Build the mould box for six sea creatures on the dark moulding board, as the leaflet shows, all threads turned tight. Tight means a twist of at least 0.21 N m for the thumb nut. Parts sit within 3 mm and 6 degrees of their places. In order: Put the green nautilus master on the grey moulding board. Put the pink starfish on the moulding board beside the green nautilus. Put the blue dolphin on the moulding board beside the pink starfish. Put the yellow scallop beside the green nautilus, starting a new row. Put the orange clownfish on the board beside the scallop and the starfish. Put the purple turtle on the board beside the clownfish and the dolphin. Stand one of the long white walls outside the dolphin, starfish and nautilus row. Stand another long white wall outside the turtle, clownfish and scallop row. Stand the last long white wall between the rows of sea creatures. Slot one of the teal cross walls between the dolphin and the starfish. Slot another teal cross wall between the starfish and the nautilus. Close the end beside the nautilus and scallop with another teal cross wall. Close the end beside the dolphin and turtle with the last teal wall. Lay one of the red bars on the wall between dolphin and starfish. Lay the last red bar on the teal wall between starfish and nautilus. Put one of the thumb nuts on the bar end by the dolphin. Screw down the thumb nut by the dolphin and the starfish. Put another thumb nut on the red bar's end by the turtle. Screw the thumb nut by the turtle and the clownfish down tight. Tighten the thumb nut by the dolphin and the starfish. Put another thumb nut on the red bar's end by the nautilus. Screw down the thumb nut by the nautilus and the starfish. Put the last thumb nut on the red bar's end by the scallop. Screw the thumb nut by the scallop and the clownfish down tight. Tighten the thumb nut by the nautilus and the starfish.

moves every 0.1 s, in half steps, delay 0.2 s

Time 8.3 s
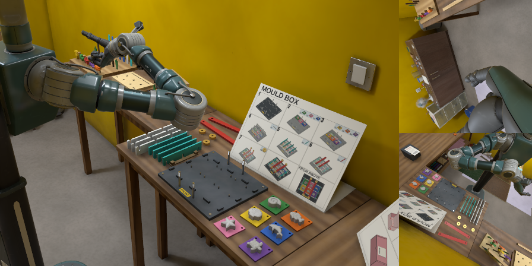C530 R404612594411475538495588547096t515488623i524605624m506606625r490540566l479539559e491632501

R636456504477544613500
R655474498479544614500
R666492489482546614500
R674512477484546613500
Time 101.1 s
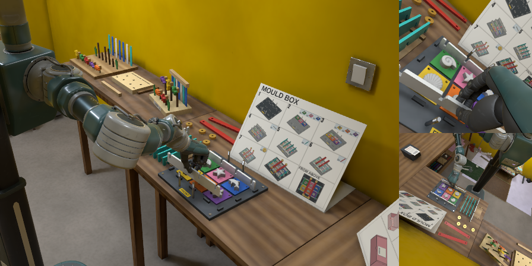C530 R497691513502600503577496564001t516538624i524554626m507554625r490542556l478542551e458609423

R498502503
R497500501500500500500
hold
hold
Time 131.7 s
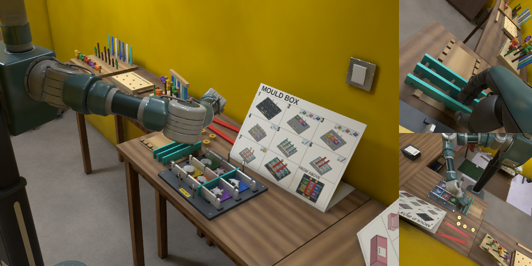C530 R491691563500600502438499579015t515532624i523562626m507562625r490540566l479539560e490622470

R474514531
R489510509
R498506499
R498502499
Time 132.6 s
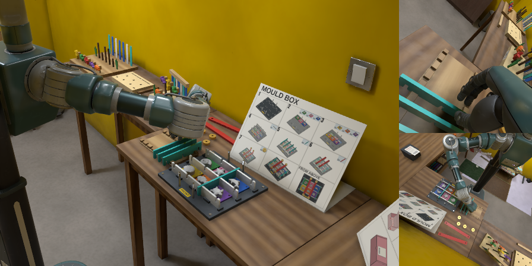C530 R481695576501600502436499577015t515532624i523562626m507562625r490540566l479539560e492626481

R496530499
R496520499
hold
hold
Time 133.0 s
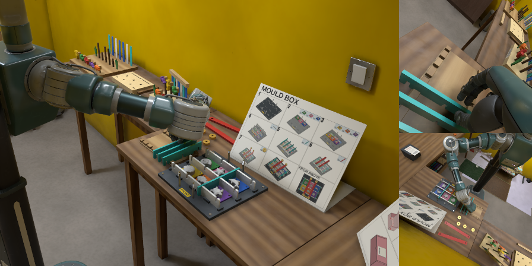C530 R481699576500600501436499577015t515532624i523562626m507562625r490540566l479539560e491628482

hold
Rt500503500i500497500m500497500
Rt500505500i500494500m500495500
Rt500505500m500495500
R497500501t500505500i500494500m500495500
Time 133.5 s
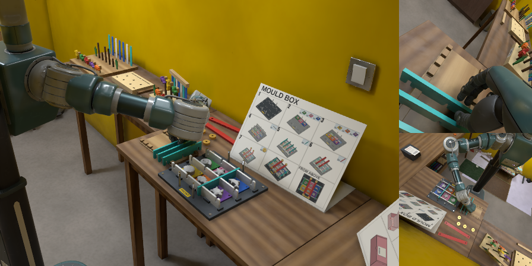C530 R481701576500600501436499577014t515532624i523562626m507561625r490540566l479539560e491628482

Rt500505500i500494500m500495500
Rt500501500i500494500m500494500
Rt500504499i500497499m500498499
Rt501510496i499496497m499497497r500500498l500500498
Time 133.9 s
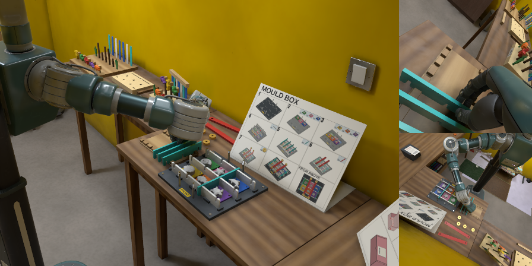C530 R481701576500600501436499577003t515537625i524555626m507556626r490540566l479539560e491628482

Rt501517494i498494497m499496497r500500497
Ri498494496m499495497l501500497
Ri498491497m499493497r500500497l501501497
Rt502515495r500500497
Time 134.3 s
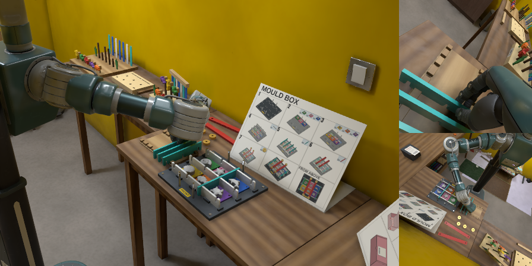C530 R481701576500600501436499577001t515538624i524554626m506555625r490540565l479539558e491628482

Ri498491497m500493497r500500497l501500498
Rr500500497l500500498
hold
Rr500501497l500500498
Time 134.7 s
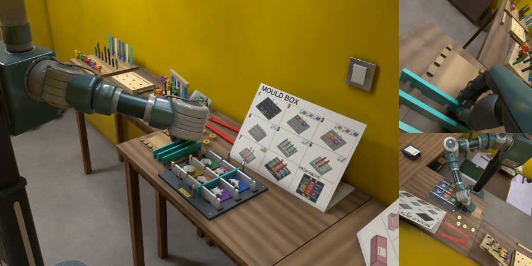C530 R481701576500600501436499577001t515538624i524554626m506554625r490540561l479540555e491628482

R498490499
R498476499r500501498l500501498
R498454499
R498432499
R509418484i498491496r500501499l500501499
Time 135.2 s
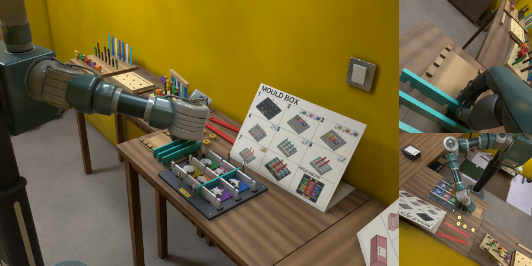C530 R481699576500600501436499577001t515538624i524554626m507554625r490541558l479540552e491628482

R530422457500502500500
R549446429e491468435
R563480410500502500500r499501499e486474429
R569502404500502500500e482482431
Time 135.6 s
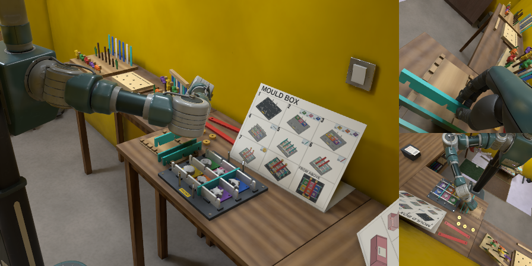C530 R484685573500600501436499577001t515538624i524554626m507555625r490542556l478541551e491623476

R571512401499504502500e480484435
R570510403499504502500
R569510401500504500500
R559514415
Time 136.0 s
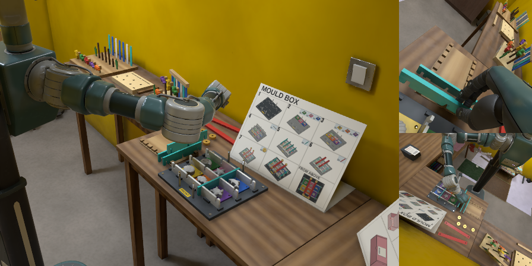C530 R497683554500600502438499578001t515538624i524554626m507555625r490542556l478542551e488618462

R546518434500502500500
R526518462
R510514482
R499508494
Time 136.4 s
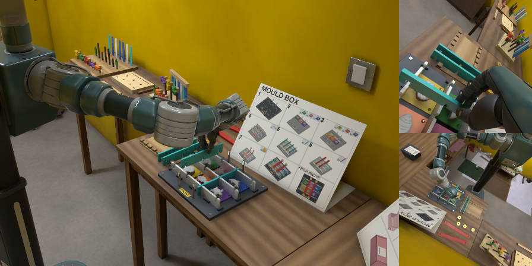C530 R510686537500600502440498580001t515538624i524554626m507555625r490542556l478542551e484616454

hold
hold
R497498501
hold
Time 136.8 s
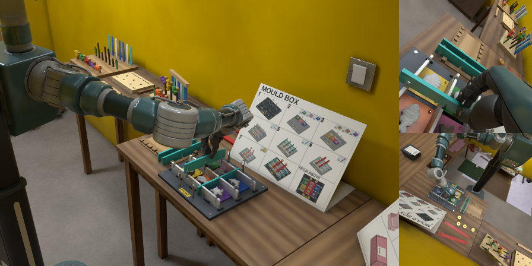C530 R511688534500600502440498580001t515538624i524554626m507555625r490542556l478542551e484616454

hold
R497500501501502498500
R498500499504504498500
R497500498504504498500
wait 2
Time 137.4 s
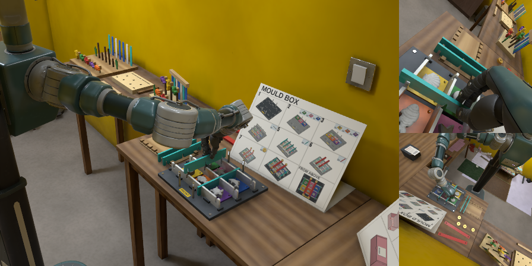C530 R512689534501600503441498581001t515538624i524554626m507555625r490542556l478542551e484616453

hold
R497504501
R496508502501500498500
R496514502
R496518499
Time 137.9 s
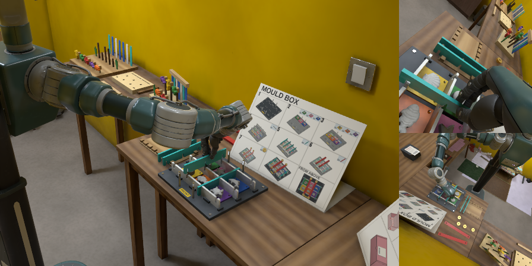C530 R512689534501600504441497581001t515538624i524554626m507555625r490542556l478542551e484616453

R497520498
R497520498
R497516501
R497514501
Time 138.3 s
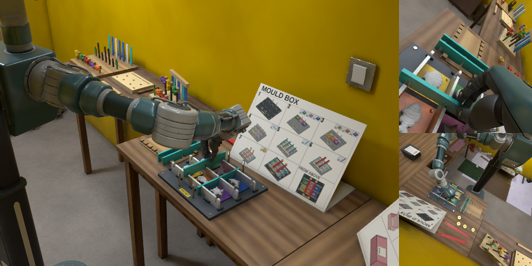C530 R511693535502600504441497581001t515538624i524554626m507555625r490542556l478542551e484617453

R497510501
R498506499
Rt503515494r500501500
hold
